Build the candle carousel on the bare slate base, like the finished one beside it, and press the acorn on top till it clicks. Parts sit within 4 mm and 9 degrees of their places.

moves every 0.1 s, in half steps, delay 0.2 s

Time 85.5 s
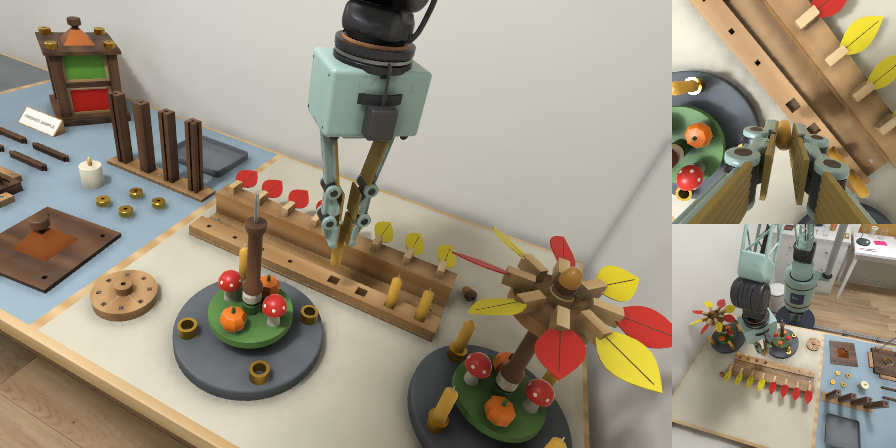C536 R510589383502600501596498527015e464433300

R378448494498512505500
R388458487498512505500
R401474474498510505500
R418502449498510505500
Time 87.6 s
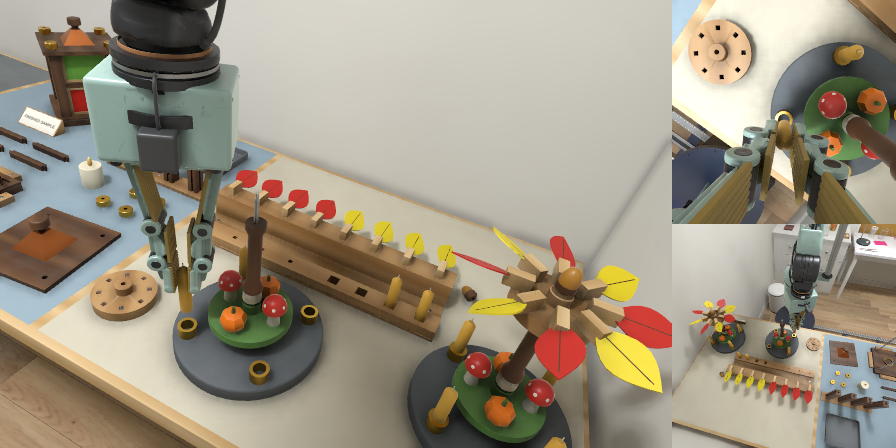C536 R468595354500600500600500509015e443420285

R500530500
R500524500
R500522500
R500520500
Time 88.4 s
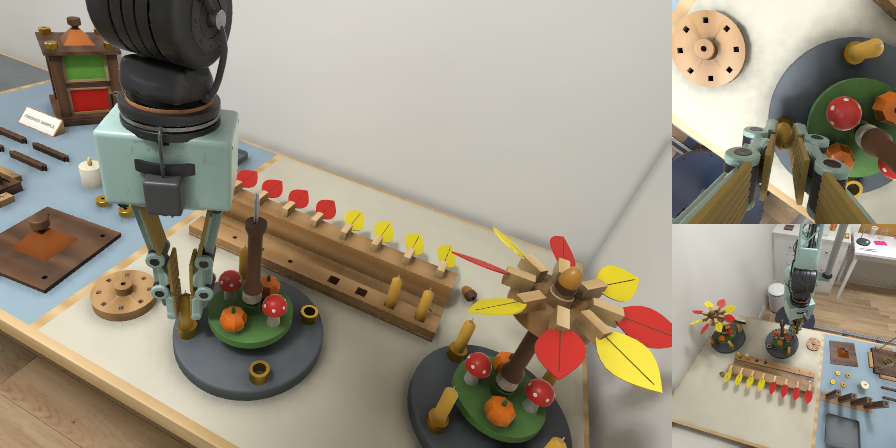C536 R468605354500600500600500509015e445423292

R500506500
R500502500500500500512
R500500500
hold
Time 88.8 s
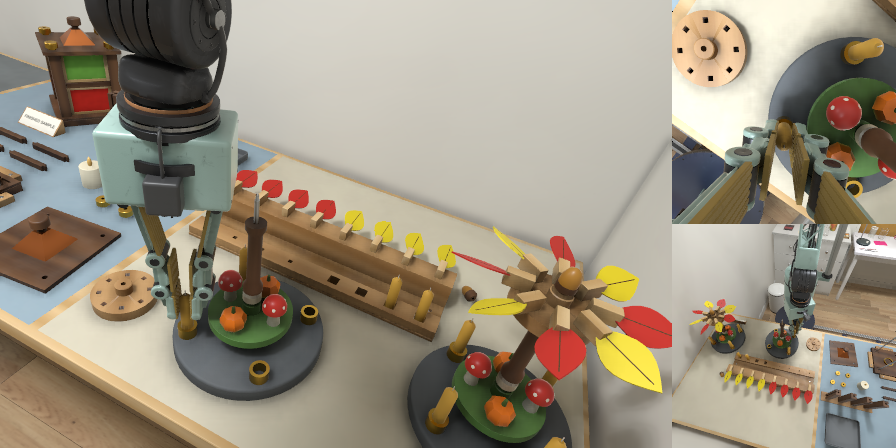C536 R468605354500600500600500509015e445423292

hold
R500498500
R500488500
R500474500
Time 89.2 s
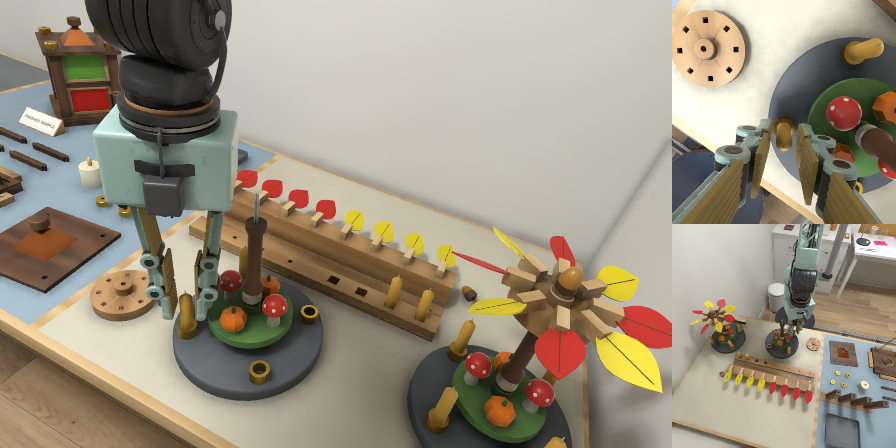C536 R468606354500600500600500509027e445423291

R498452501
R501436506500502500505
R505436522
R509446545498504501500
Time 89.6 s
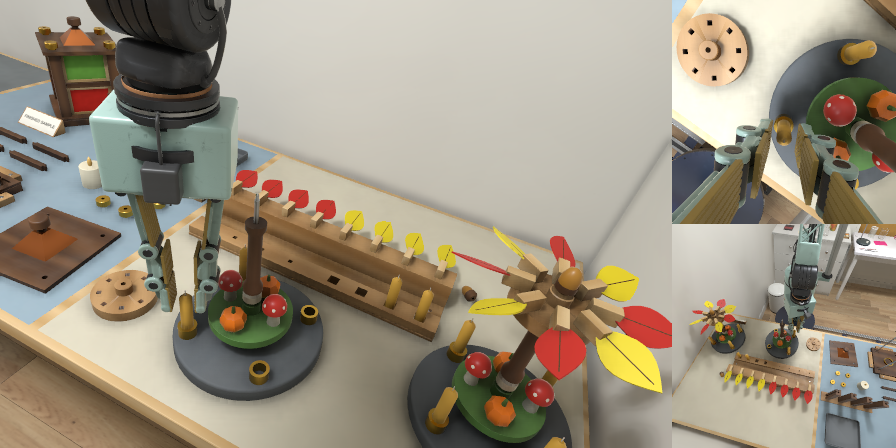C536 R468599354501600500600499509027e443420285

R514454576498508501500
R518450597498510501500
R521450608500510500500
R524452605500510500500
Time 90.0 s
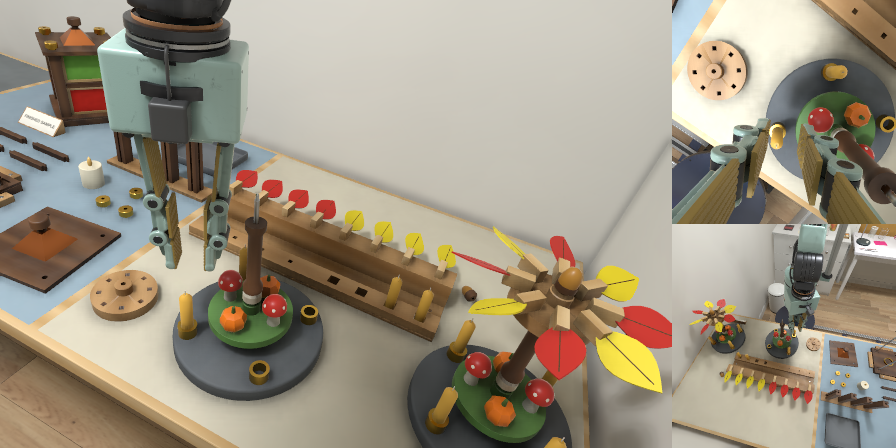C536 R470587365500600500600500505032e442420286

R534462590503512501500
R548476572503514501500
R573498546504516500500
R595516524504518498500
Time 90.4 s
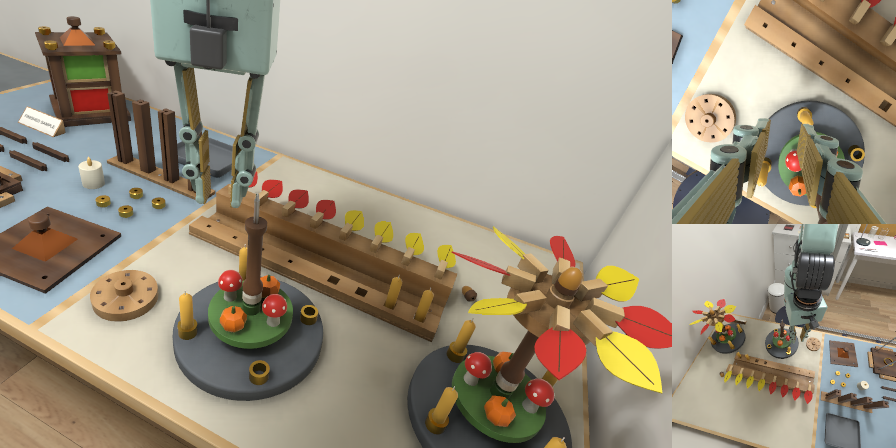C536 R476577385500600499600500497032e446426296

R612532499504520498500
R617542483502520499500
R619546473504520498500
R618548472503520496500
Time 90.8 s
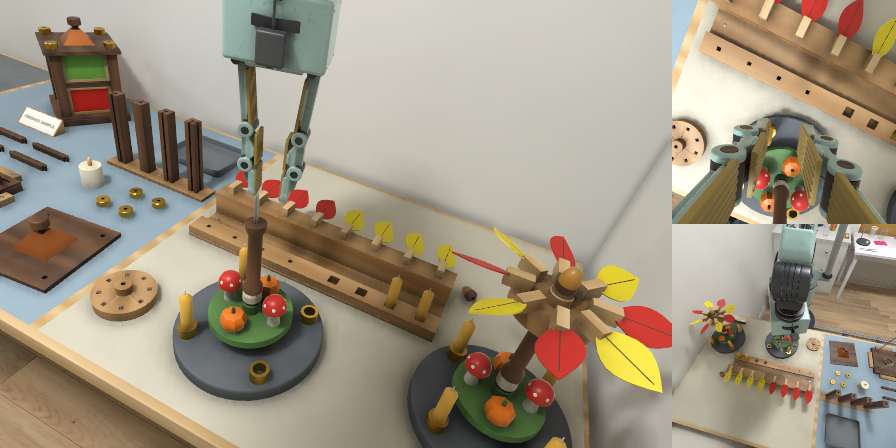C536 R495581388499600499599501484032e457431300

R617548470501520497500
R613548472500520496500
R606544475500518496500
R591536476500516496500
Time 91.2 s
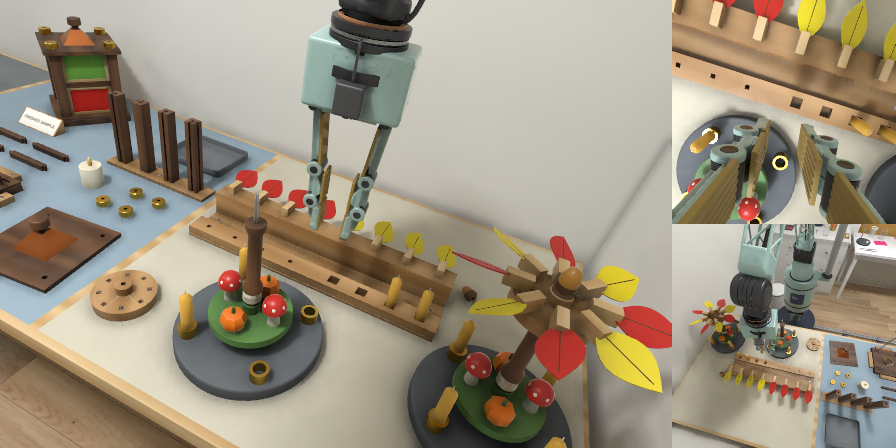C536 R519590383498600500595502470032e472437302

R574530483500514496500
R558524486500510496500
R538514490500506496500
R523512493500504496500
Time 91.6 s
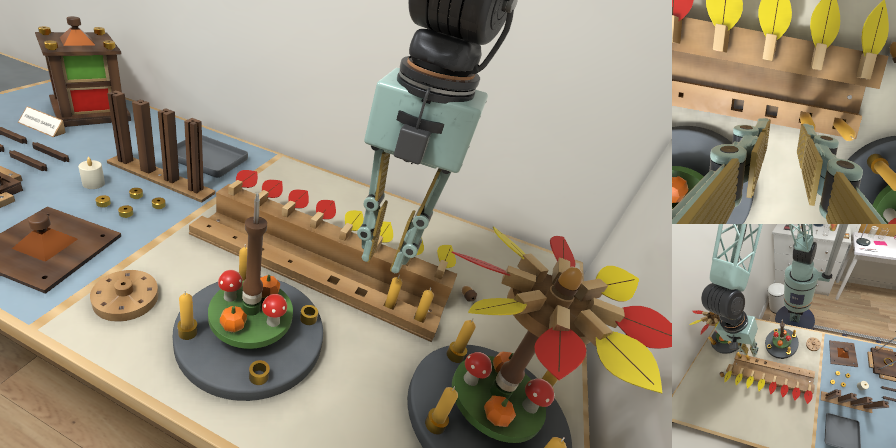C536 R536597379498600500592502460032e482443303

R510506497
hold
R500500500
R500500500500500500500
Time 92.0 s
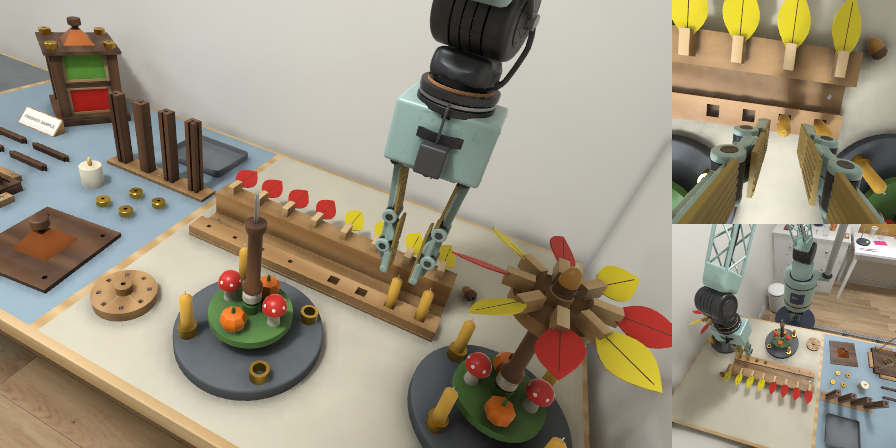C536 R541599378500600500591500458032e484443303

hold
hold
R500512500
R500524500
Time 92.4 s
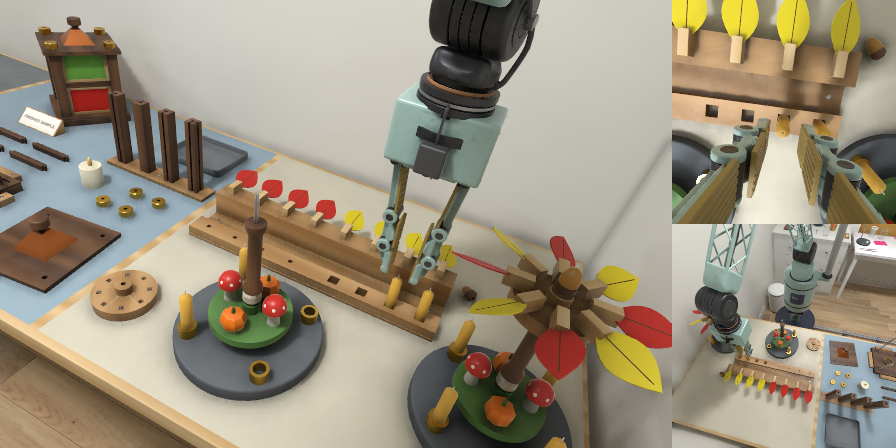C536 R541599378500600500591500458032e484443303

R498540501
R497546499
R498540501
R500526500
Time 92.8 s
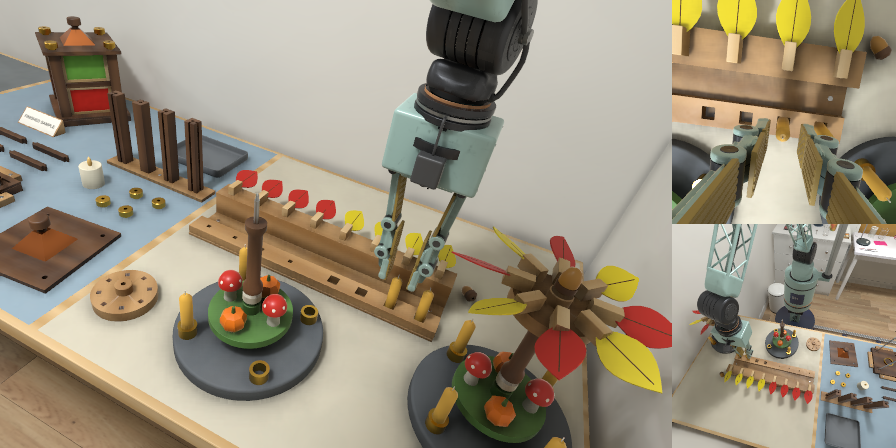C536 R541605378500600500591500458032e486446305

hold
R500502500
hold
R500500500500500500477
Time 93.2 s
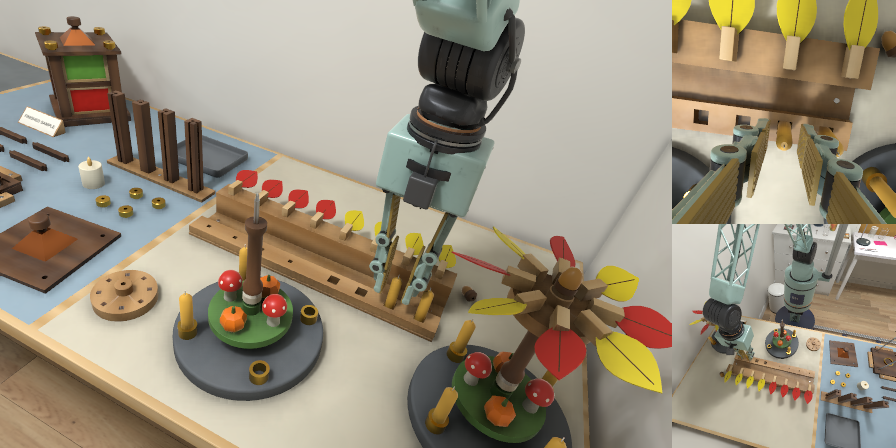C536 R540610378500600500591500458032e486448307

hold
hold
hold
hold
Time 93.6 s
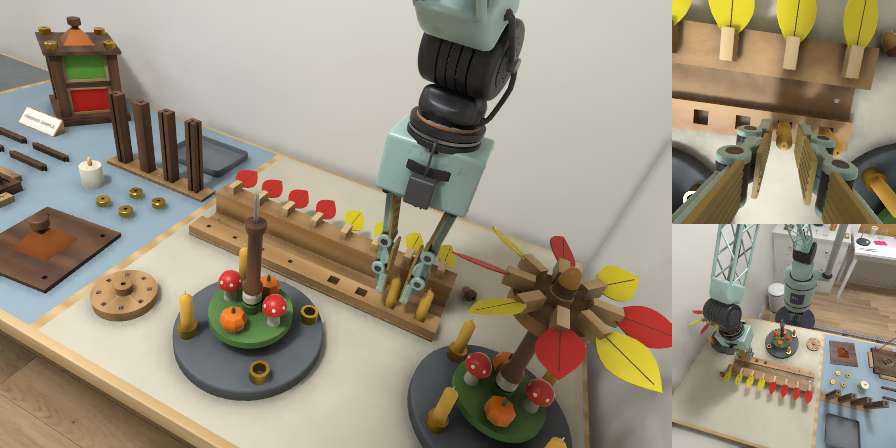C536 R540610378500600500591500458016e486448307

hold
R500498500
R500488500
R500476500
R500462500
R497454499
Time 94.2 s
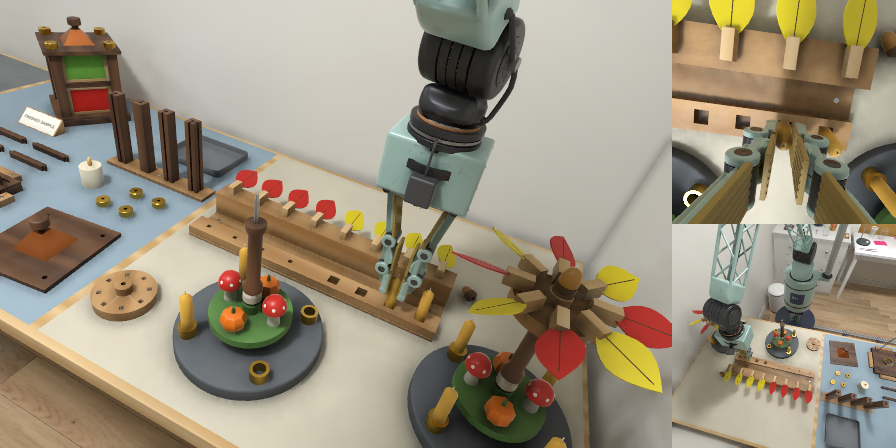C536 R540608378500600500591500458015e486447306

R486454494
R470460489
R436472476
R411478467
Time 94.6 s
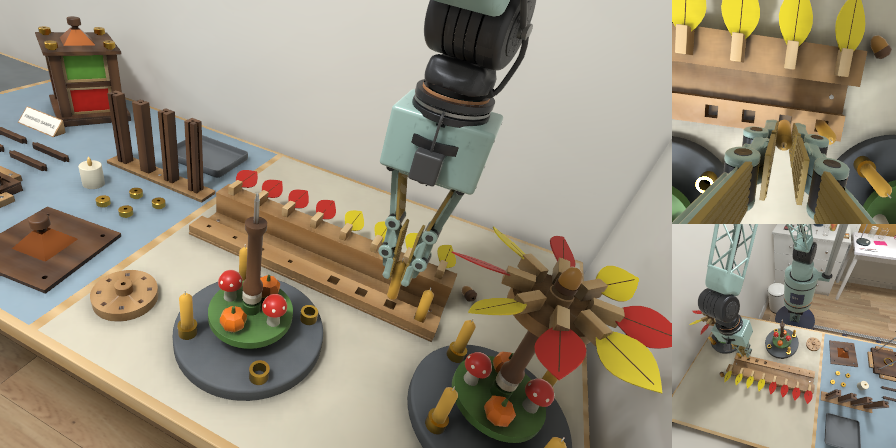C536 R539599377500600500591500458015e481441301

R400480461
R405482463
R419486469
R436490476
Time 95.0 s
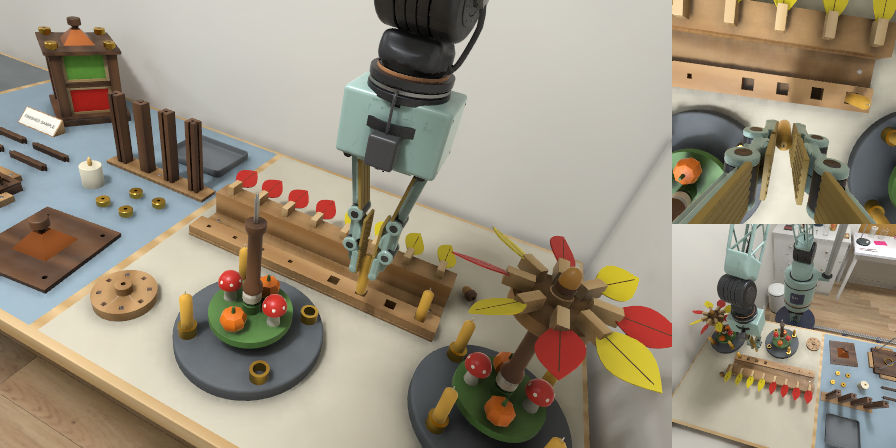C536 R524595371502600501591499458015e472434296

R458494483
R475496490
R489498496
hold
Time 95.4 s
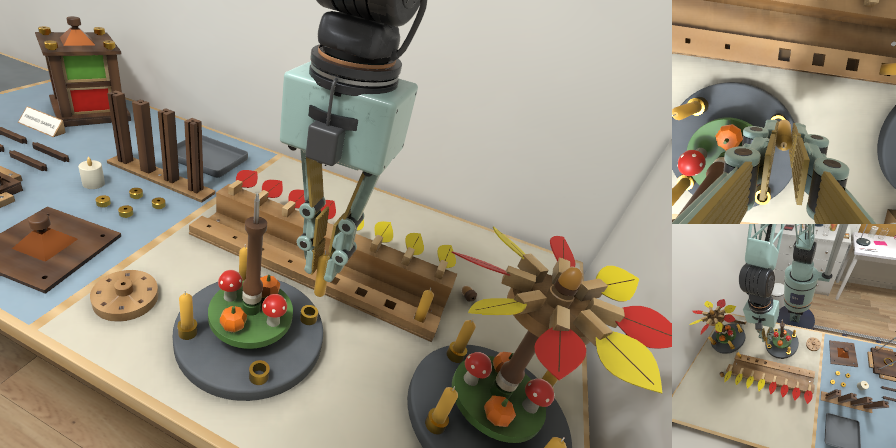C536 R509592366501600501591499458015e463428291

hold
hold
R500510500
R500522500
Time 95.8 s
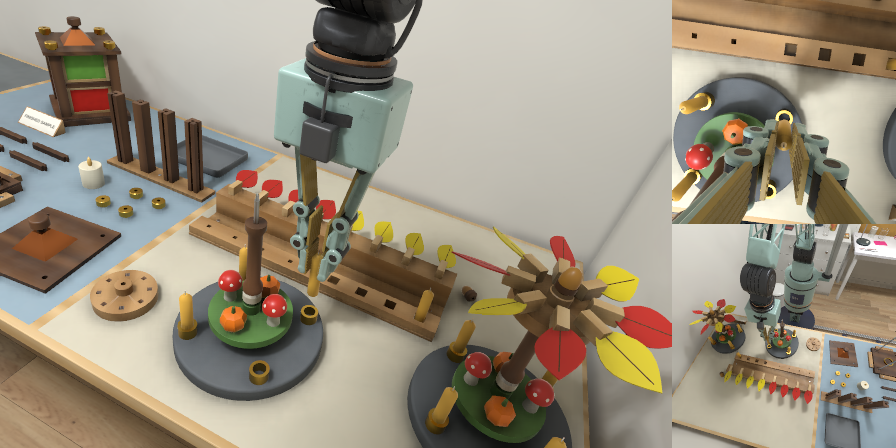C536 R508592365500600500591500458015e463428291

R500538500
R500542500
R500538500
R500528500
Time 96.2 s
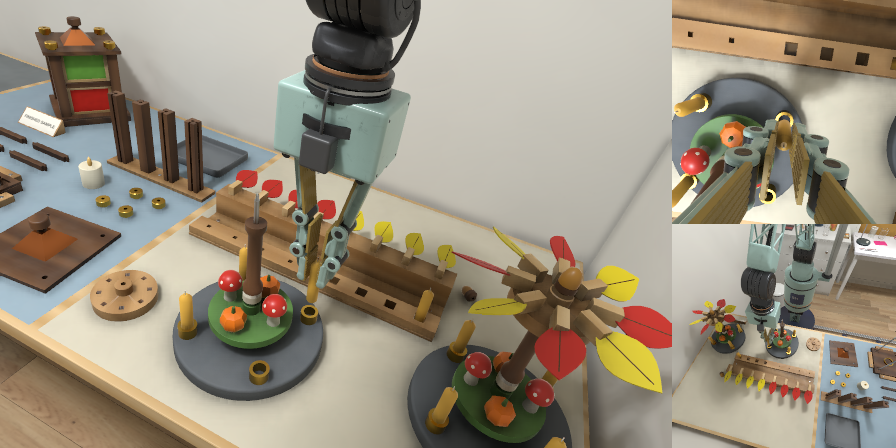C536 R508598365500600500591500458015e466431295

R500522500
R500522500
R500522500
R500518500
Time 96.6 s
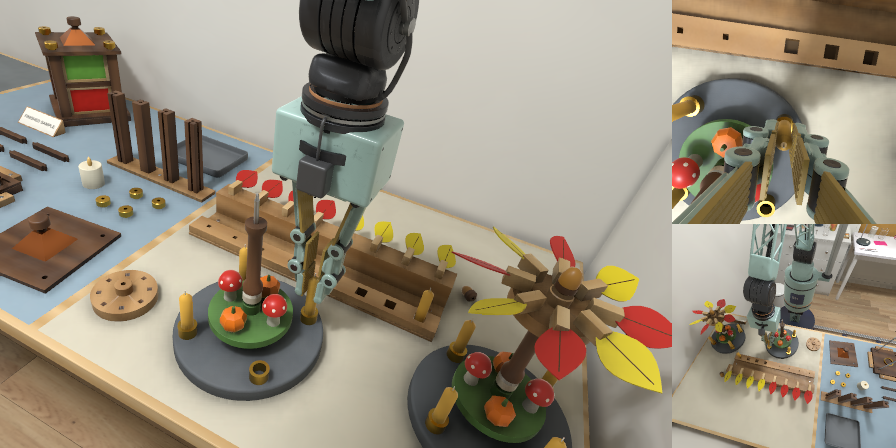C536 R508603366500600500591500458015e467432297

R500512500
hold
hold
R500504500
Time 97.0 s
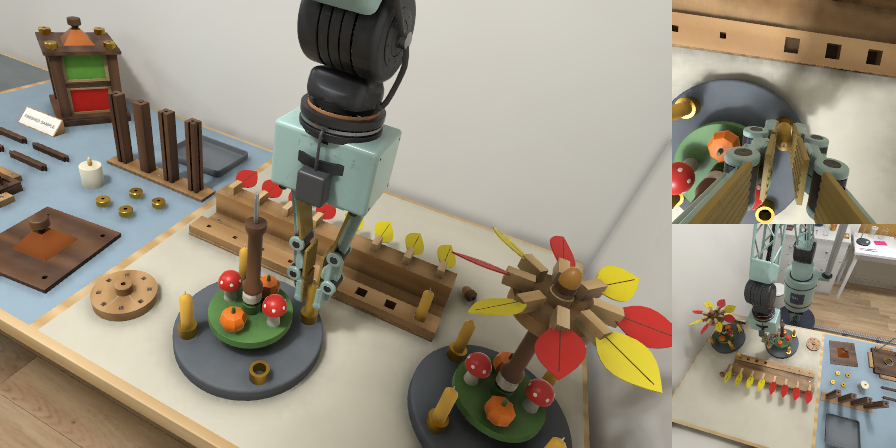C536 R508605365500600500591500458015e468433298

R500500500500500500512
hold
hold
hold
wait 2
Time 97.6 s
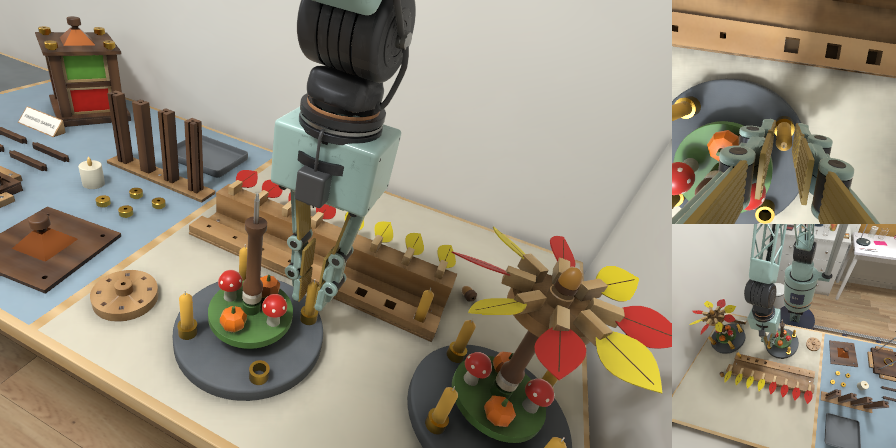C536 R508606365500600500591500458027e467433298

R500498500
R500488500
R500474500
R500454500
R504440500500500500505
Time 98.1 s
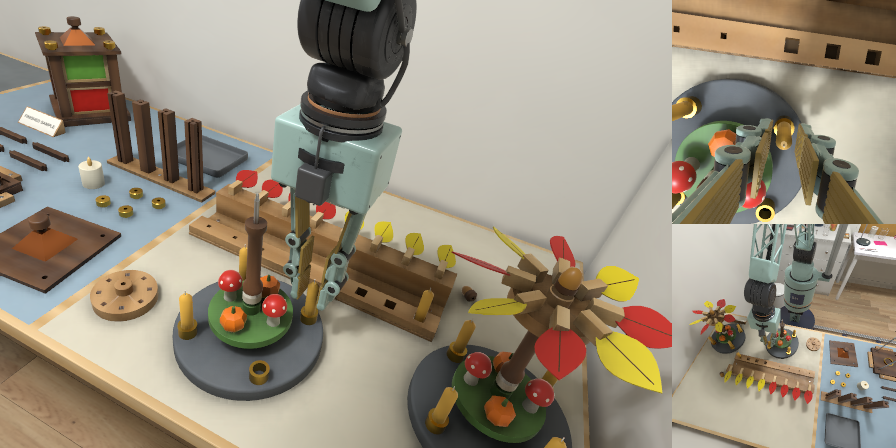C536 R508603365500600500591500458027e467432297

R519444502496500502500
R538462505493500504500
R567482513488500506500
R591490516486500507500
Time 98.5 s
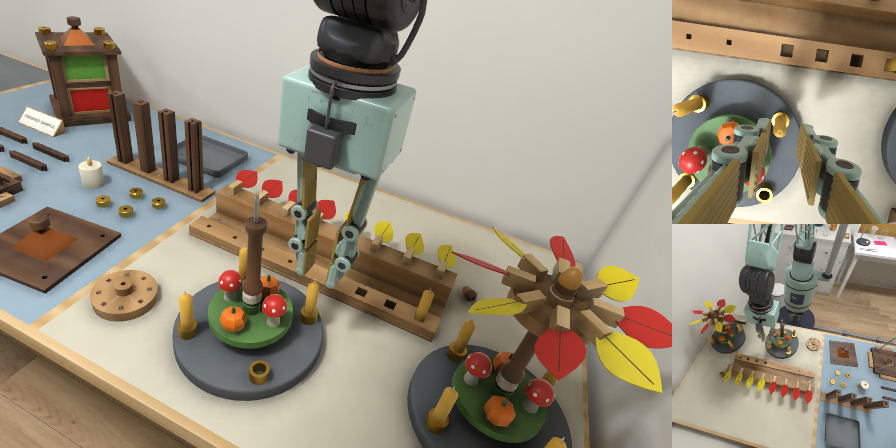C536 R512592366499600499591500458032e466429293

R611506520481500507500
R616516517481500507500
R609526516483500506500
R594528513485500505500
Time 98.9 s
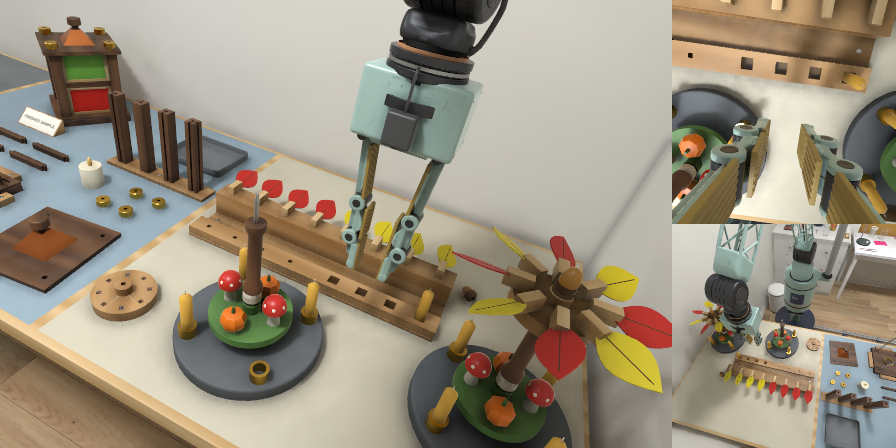C536 R533592369493599487591501458032e481441302

R575526511487500502500
R559526510491500500500
R538518505495500498500
R524512503
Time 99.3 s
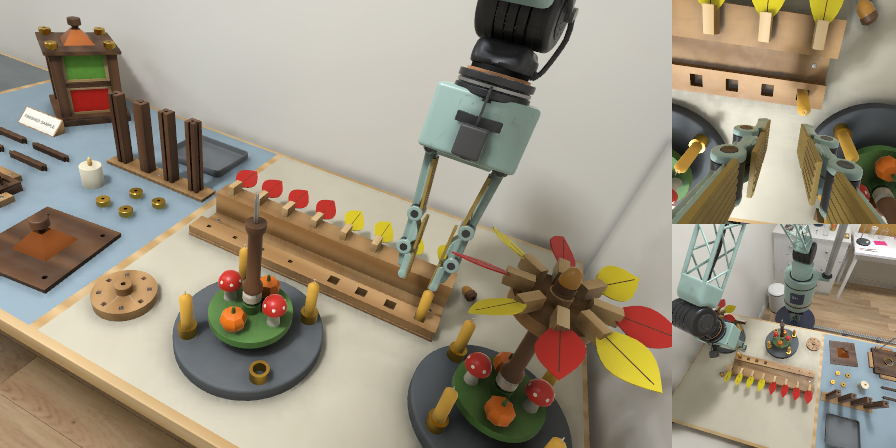C536 R549597372488597478590501457032e494456311

R510506502499498498500
hold
hold
hold
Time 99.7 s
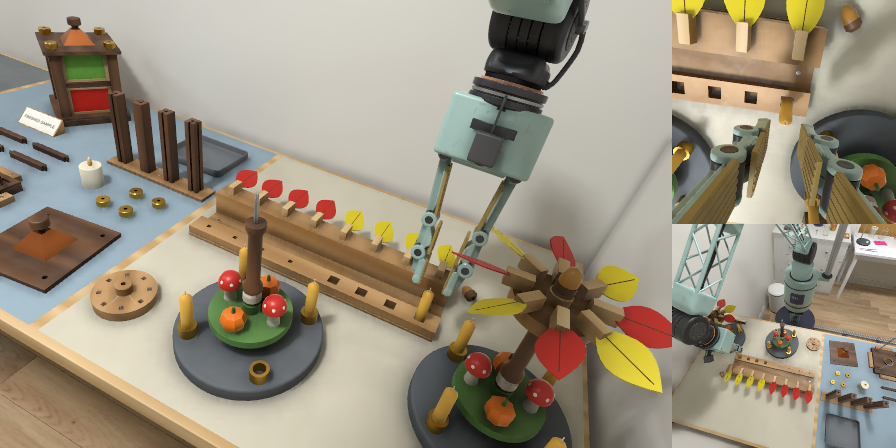C536 R552598372488597477591501458032e496459313

R500512500
R500526500
R500542500
R500548500
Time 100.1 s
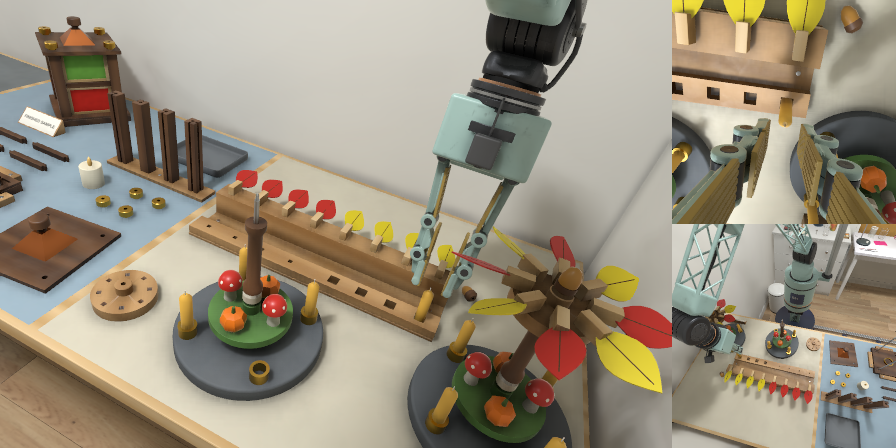C536 R552601372489597477591500458032e497460313

R498542501
R498530501500500500477
hold
hold
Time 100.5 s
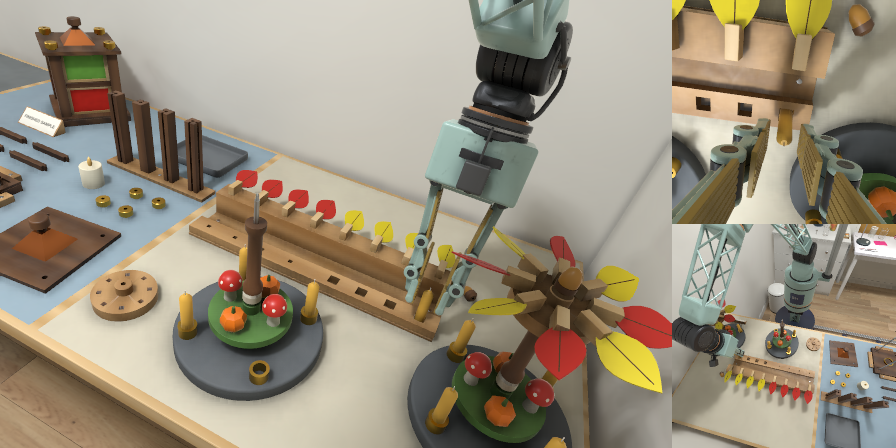C536 R552609372489596476591500458032e498463316

hold
hold
hold
hold
R500488500
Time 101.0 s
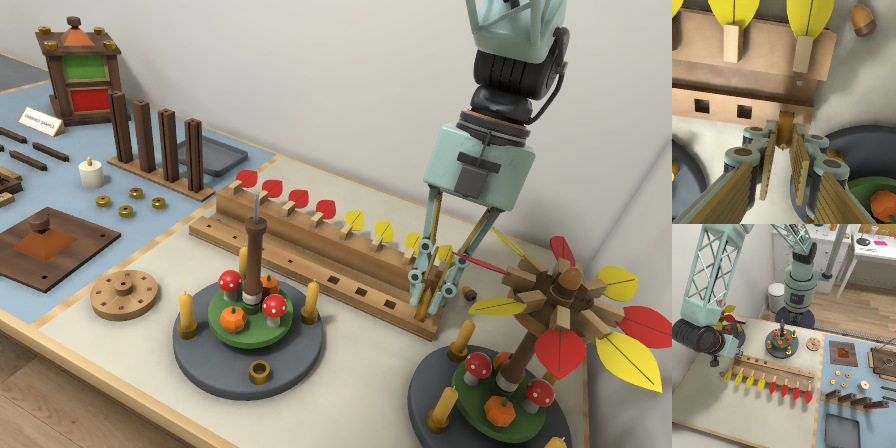C536 R552609372489597477591500458015e498463316

R500474500
R500458500
R499452498
R484456490500502500500
R462466479500506500500
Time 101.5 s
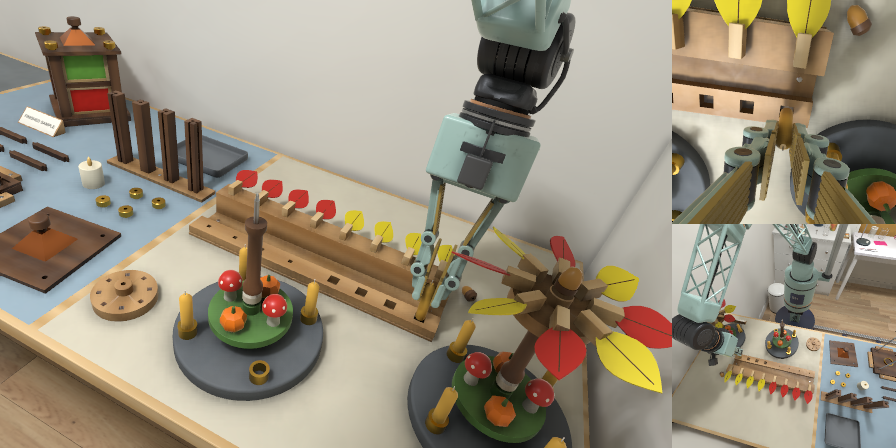C536 R552605372489597477591500458015e497461314

R432478463500510500500
R408484448498512501500
R390486437498514501500
R383486434499516503500
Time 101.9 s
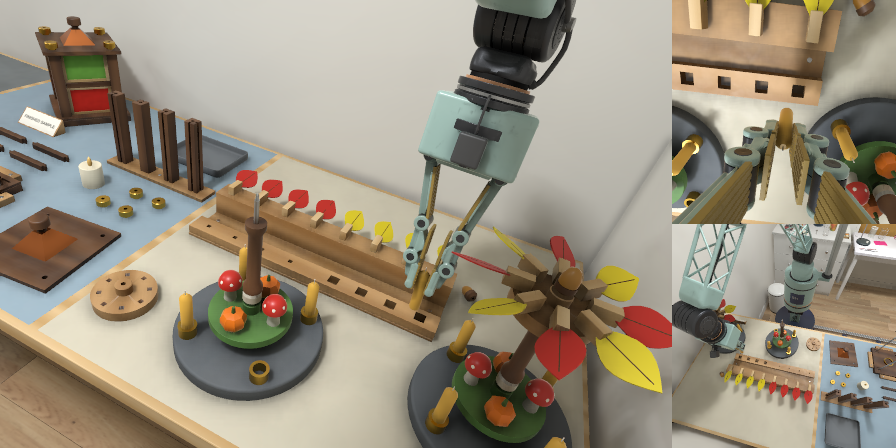C536 R542597367489597478589500454015e488449307

R380486431497516504500
R382488432497516504500
R388488438496514506500
R400488443496514506500
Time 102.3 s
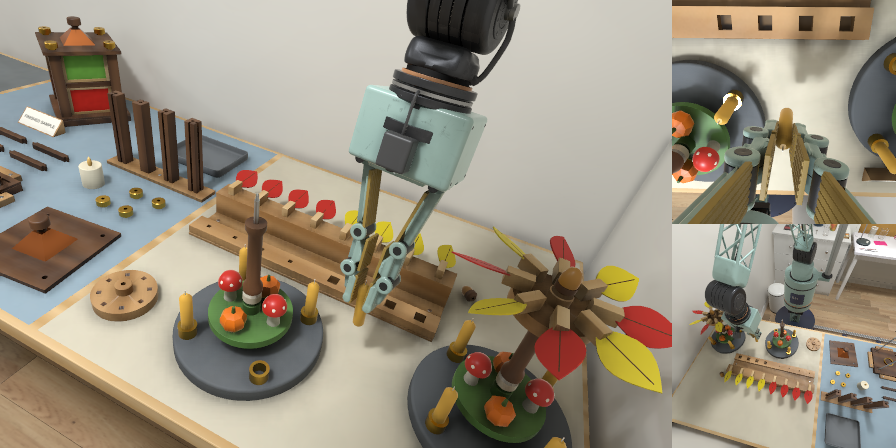C536 R518595353488597480583499444015e474435296

R418490454496512506500
R435494464497510504500
R457496477
R475498486
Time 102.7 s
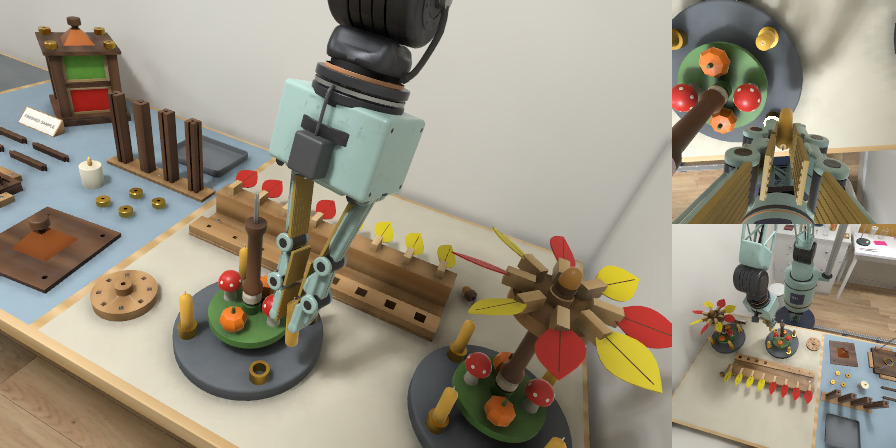C536 R499593342486597481578499437015e464427288

R491498496499502503500
R497500499499502503500
hold
hold
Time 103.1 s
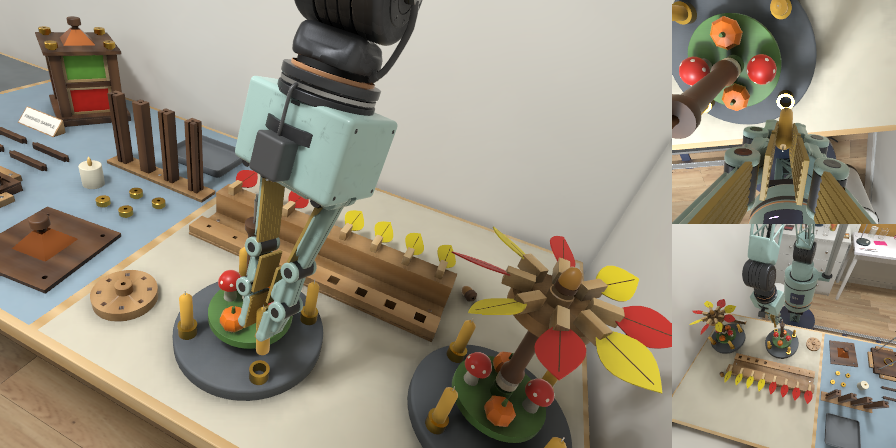C536 R494592340484597480576499436015e463426287

R500510500
R500522500
R501536502
R501542502
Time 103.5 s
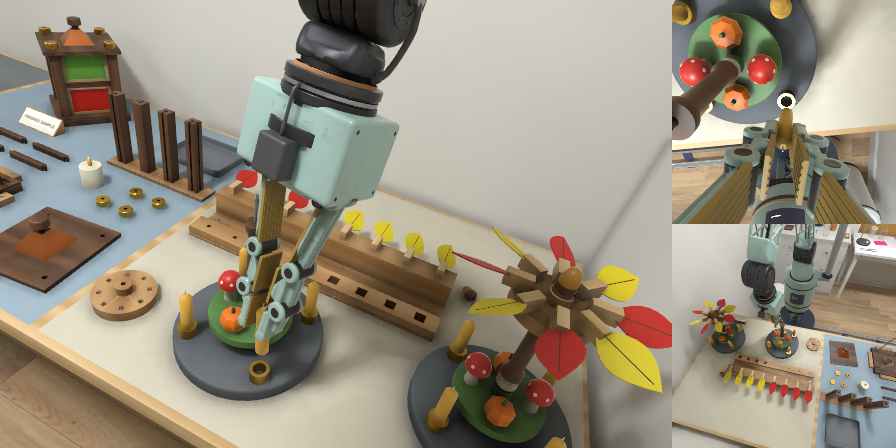C536 R494593340484597480576500436015e464427288

R500540500
R500530500
R500522500
R500522500
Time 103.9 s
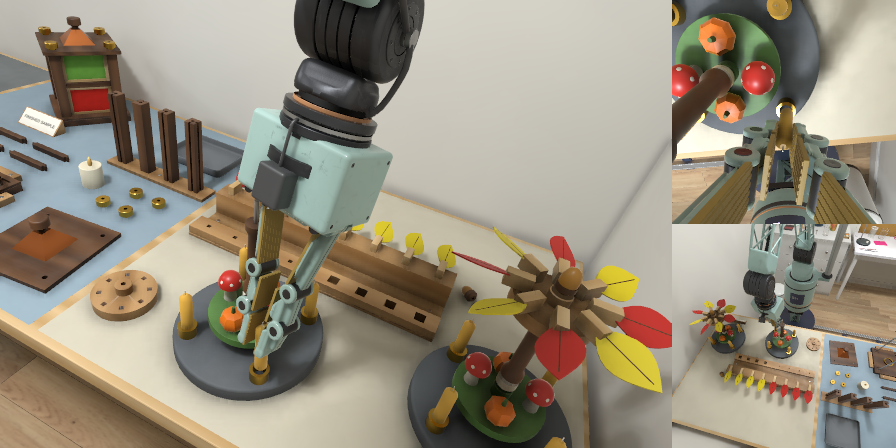C536 R494601340483596480576500436015e467430292

R500522500
R500518500
R500512500
hold
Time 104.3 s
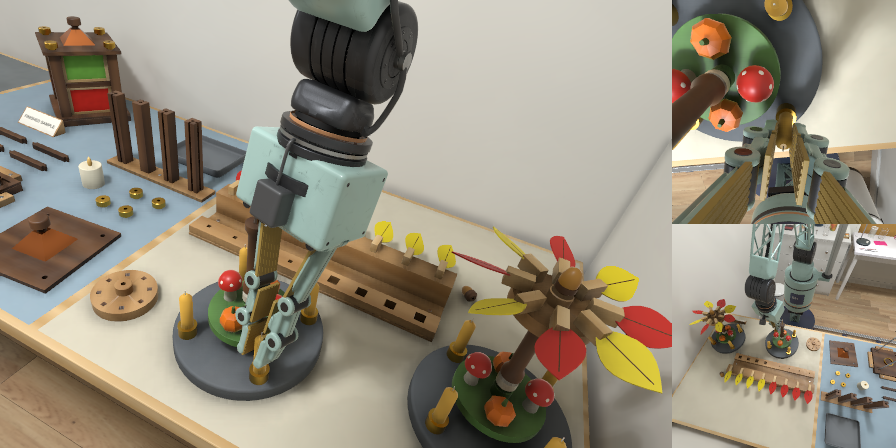C536 R494605340483597480576500436015e468431295

hold
R501504502
R501500502500500500512
hold
R500500500
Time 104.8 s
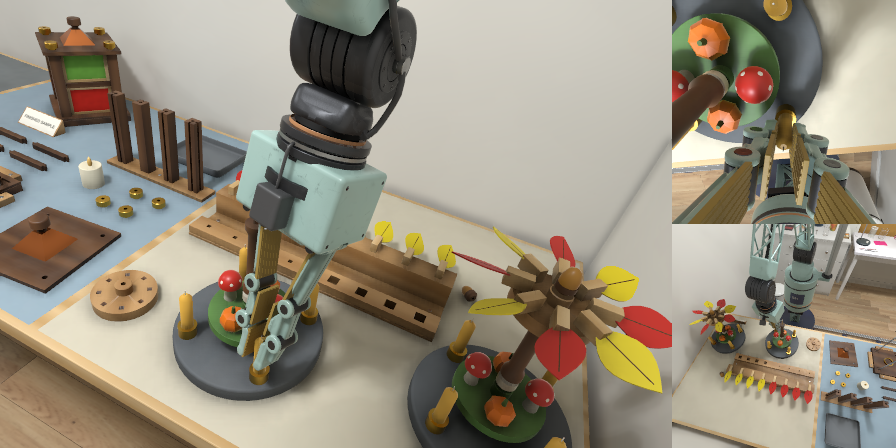C536 R494605340483597480576500436015e468432295

hold
R500496500
R500486500
R500470500
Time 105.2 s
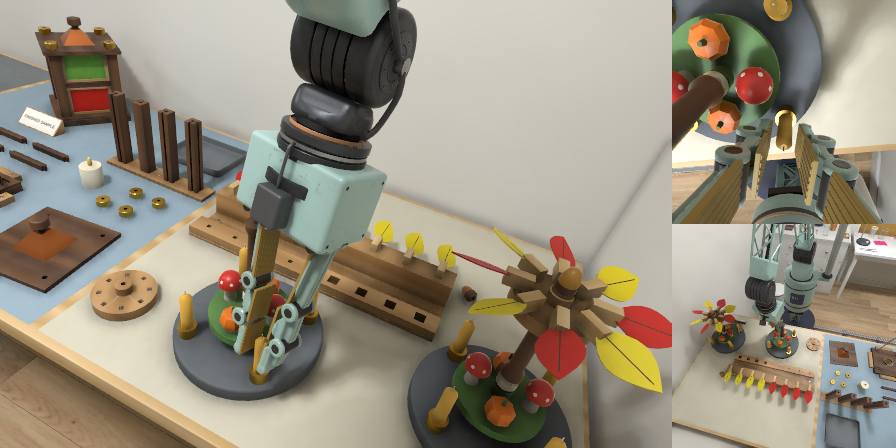C536 R494605340483597480576500436027e468431295

R500450500
R500440500502498499515
R498448501504494498500
R493468504506490495500
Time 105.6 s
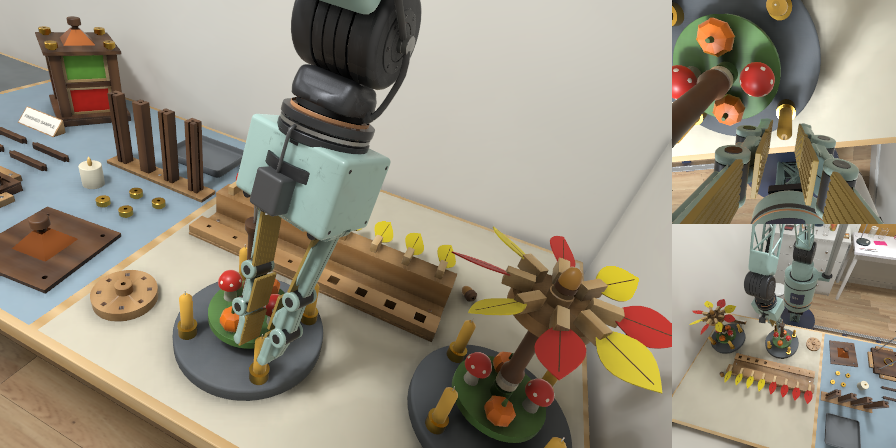C536 R494598340484597480576500436027e465427289

R474488515508490494500
R448496531510488493500
R422500549510488493500
R397500559508488494500
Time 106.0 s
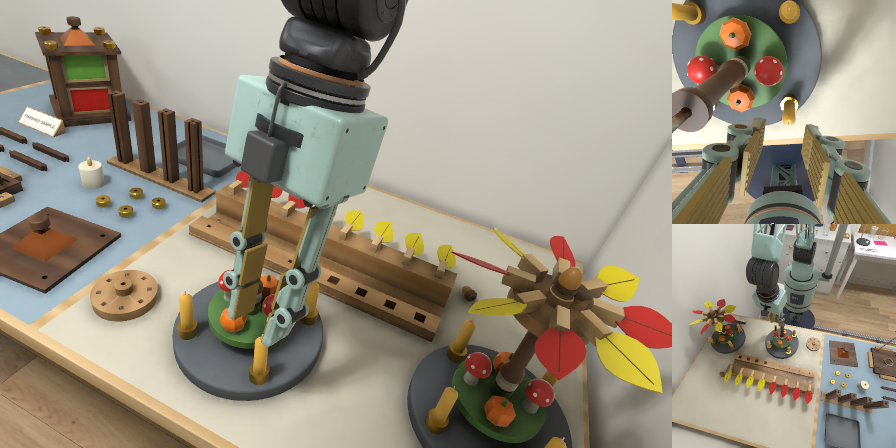C536 R492592341488598484580500440042e460424285

R388500566511488495500
R384504568512488496500
R386518567513488498500
R391538564513490498500
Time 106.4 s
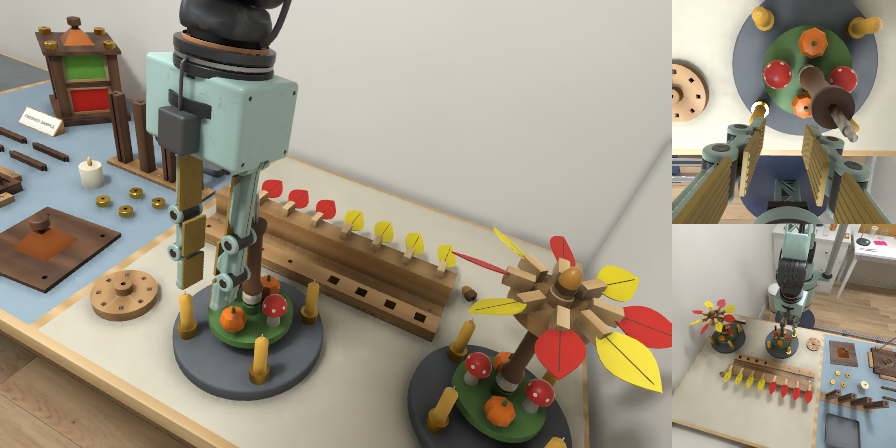C536 R470592354496599490586498448042e443422288

R405554555511490499500
R422562546512492501500
R442560536510494502500
R456550524508496503500
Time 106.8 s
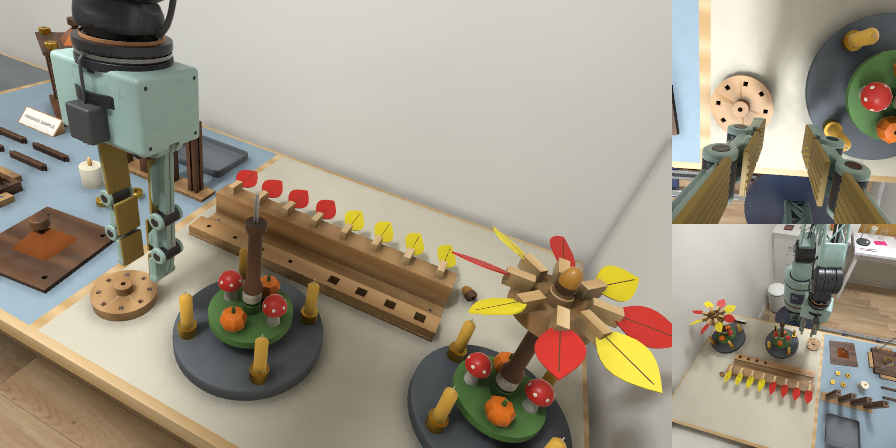C536 R449600366501600495589497455042e433425298

R472536516
R484524508504498503500
hold
R498502501
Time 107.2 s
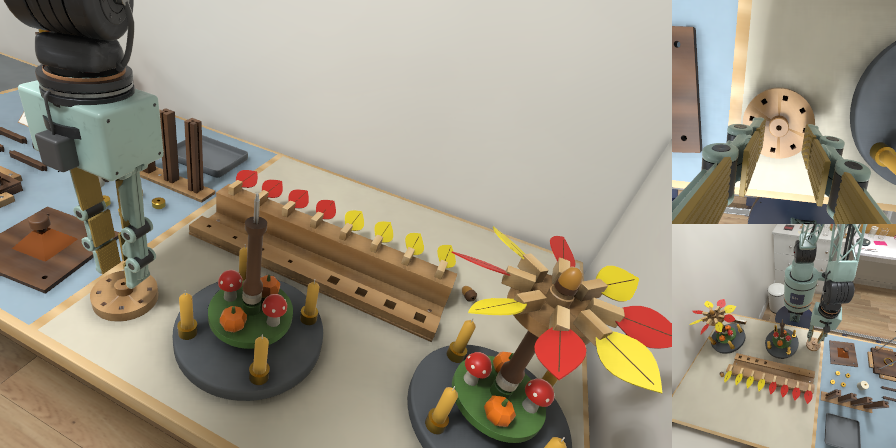C536 R441610371501600499590499457042e431429305

hold
hold
R500508500
R500518500
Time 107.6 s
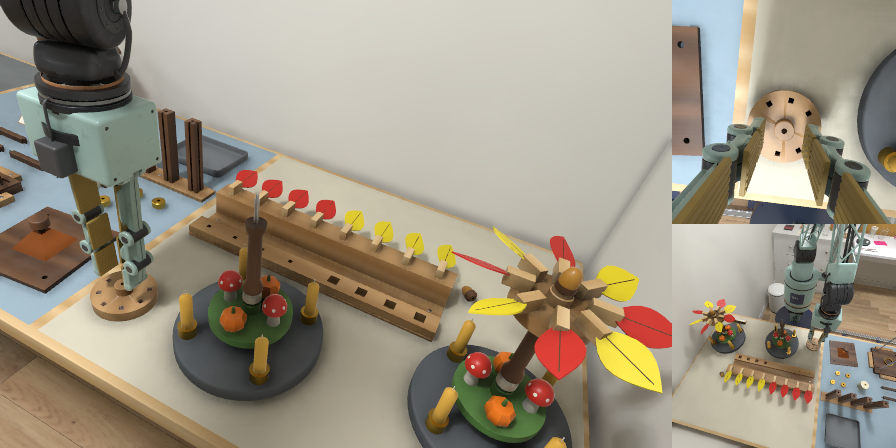C536 R440610372500600500591500458042e431429305

R501528502
R501530502
R500526500
R500518500503500501470
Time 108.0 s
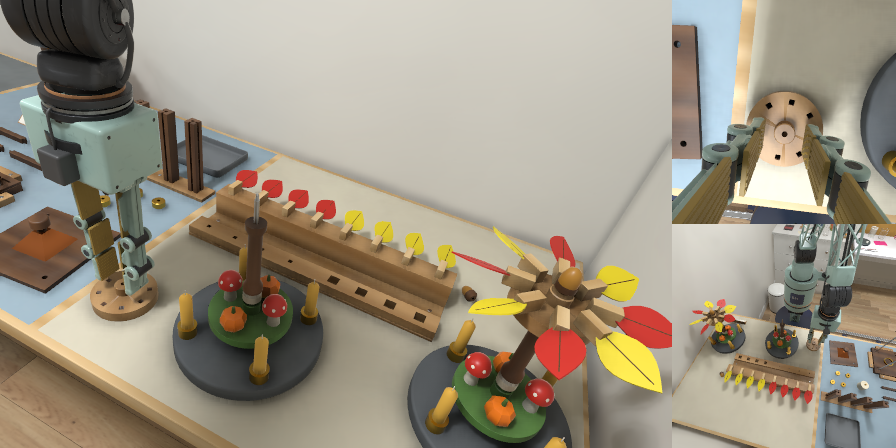C536 R440613372500600500591500458042e431431307

hold
R502502499500500500500
R500500500
hold
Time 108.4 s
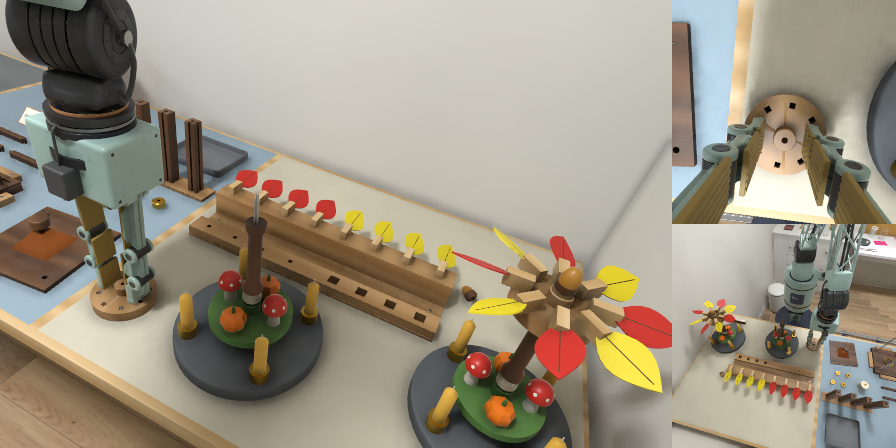C536 R440617372500600501591500458035e432433310

hold
R500498500
R500488500
R502474499
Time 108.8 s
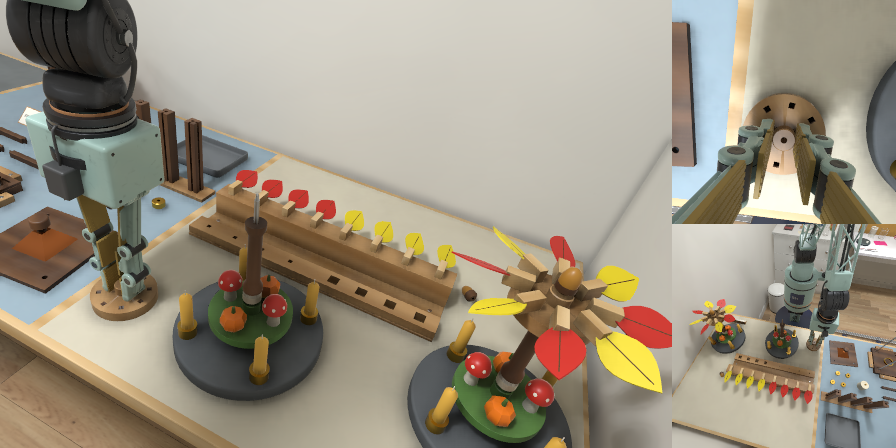C536 R440617372500600500591500458023e432433310

R511448499
R523426502500502500500
R541406502500504500500
R555398503498504501500
